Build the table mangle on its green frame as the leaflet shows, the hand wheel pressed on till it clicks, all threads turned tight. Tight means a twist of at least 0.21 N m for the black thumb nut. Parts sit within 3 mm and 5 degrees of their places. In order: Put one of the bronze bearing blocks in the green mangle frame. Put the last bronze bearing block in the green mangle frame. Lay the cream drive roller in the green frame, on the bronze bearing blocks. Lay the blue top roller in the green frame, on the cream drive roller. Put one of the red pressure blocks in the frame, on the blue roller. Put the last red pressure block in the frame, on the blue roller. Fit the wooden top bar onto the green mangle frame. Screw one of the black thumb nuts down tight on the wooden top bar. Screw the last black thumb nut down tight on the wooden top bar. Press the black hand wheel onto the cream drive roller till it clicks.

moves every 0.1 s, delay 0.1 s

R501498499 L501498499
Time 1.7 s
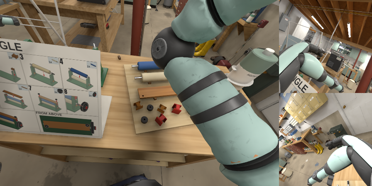C552 R575481329484518597597519513081t513490603i518589604m503590605e526530304 L442519308546509588581537454081t513510603i518411604m503411605e412592249 E481534

R501495498 L501495498e506501500
R501489496501500500500e501495497 L501488497501500500500e518499501
R502482494e502489494 L502480496e525493497
R503476494e503485492 L502474495e526486494
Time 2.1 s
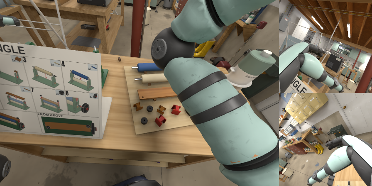C551 R575481331483517597597518513081t513490603i518589604m503590605e525532306 L441519310546508588581538455081t513510603i518411604m503411605e418596253 E481534

R502472496e504482491 L502471496e526482494
R500473498e504483492 L501473498e523481494
R500477501e504487493 L500478500500500500500e518482491
R500479501e504487493 L500479501e515482490
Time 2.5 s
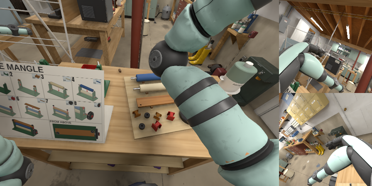C548 R572483338483517597597518514081t513490603i518589604m503590605e524535309 L439521316546508588581538455081t513510603i518411604m503411605e426599258 E481534

R500480500e503488493 L499479500e514482490
R500479499e503487493 L500479499e514481491
R500481499e503488493 L500481499e513482491
R500482500e503489494 L500482500e513482491
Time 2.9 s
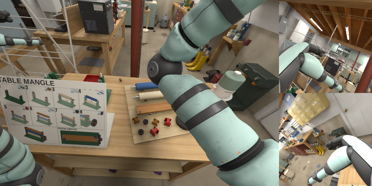C545 R569486344483517597597518514081t513490603i518589604m503590605e523540312 L436524322546508589581538455081t513510603i518411604m503411605e430603260 E481534

R500481501e504488494 L500482501e515481493
R499482502e504489494 L500483501e517482494
R499487502e503493495 L500487500499500500500e517485491
R499493501e503498496 L500494501e517490491
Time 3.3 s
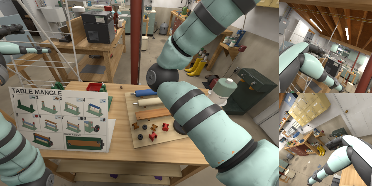C543 R567490351482517597597518514081t513490603i518589604m503590605e523546315 L434528328545508589581538455081t513510603i518411604m503411605e435606262 E481534

R500498500499500500500 Le512497496
hold
R500499500500500500500
R500497499
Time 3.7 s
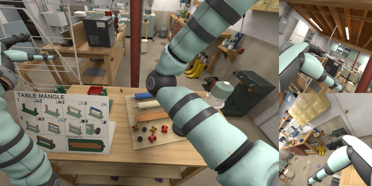C542 R566492353482518597597519514081t513490603i518589604m503590605e523548315 L433530330545509589581537455081t513510603i518411604m503411605e438607261 E481534

hold
B500500498
B499501493
B498503486
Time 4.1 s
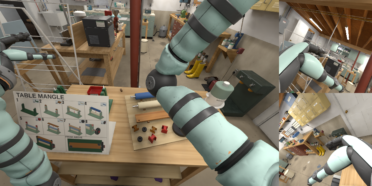C542 R567492352482518597597519514081t513490603i518589604m503590605e523548315 L434530330545509589581537455081t513510603i518411604m503411605e438607262 E481534

B498505479
B498506473
B497507466
B496509460
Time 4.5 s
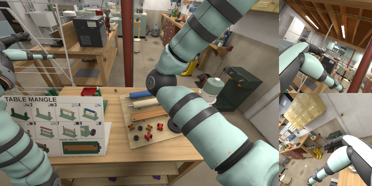C542 R567492353482518597597518514081t513490603i518589604m503590605e523548315 L434530330545509589581537455081t513510603i518411604m503411605e438607262 E481534

B495510454
B495511448
B495513443
B494514438
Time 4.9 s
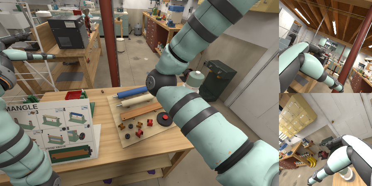C542 R567492352482518597597519514081t513490603i518589604m503590605e522548315 L434530330545509589581538455081t513510603i518411604m503411605e438607262 E481534

B494514434
B494515430
B493516427
B493517424
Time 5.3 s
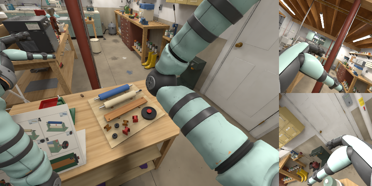C542 R567492353482518597597519514081t513490603i518589604m503590605e523548315 L434530330545509589581537455081t513510603i518411604m503411605e438607261 E481534

B493518421
B493518419
B493518418
B493518418
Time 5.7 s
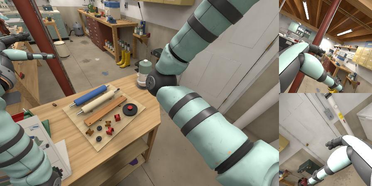C542 R567492353482518597597519514081t513490603i518589604m503590605e520548317 L434530330545509589581537455081t513510603i518411604m503411605e437607260 E481534

B492518418
B492518418
B493518419
B493517421
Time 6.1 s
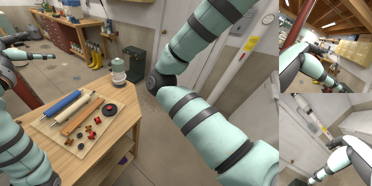C542 R567492353482518597597519514081t513490603i518589604m503590605e520548317 L434530330545509589581538455081t513510603i518411604m503411605e437607260 E481534

B493517423
B494516426
B494516429
B494515433
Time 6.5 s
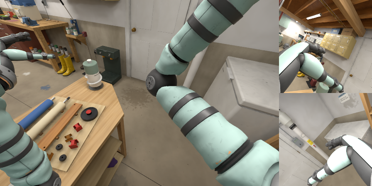C542 R567492353482518597597519514081t513490603i518589604m503590605e523548315 L434530330545509589581537455081t513510603i518411604m503411605e438607262 E481534

B494514438
B495512442
B495511447
B495510453
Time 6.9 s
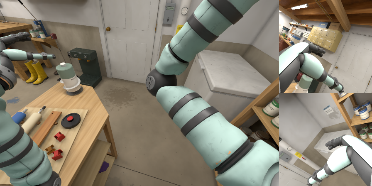C542 R567492353482518597597519514081t513490603i518589604m503590605e523548316 L434530330545509589581537455081t513510603i518411604m503411605e438607262 E481534

B496509459
B497508465
B497506472
B498505478
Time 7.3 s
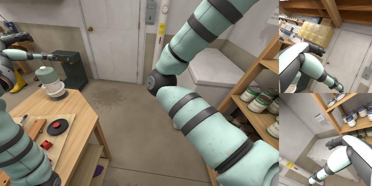C542 R567492353482518597597518514081t513490603i518589604m503590605e523548316 L434530330545509589581537455081t513510603i518411604m503411605e438607262 E481534

B499503485
B499502492
hold
hold
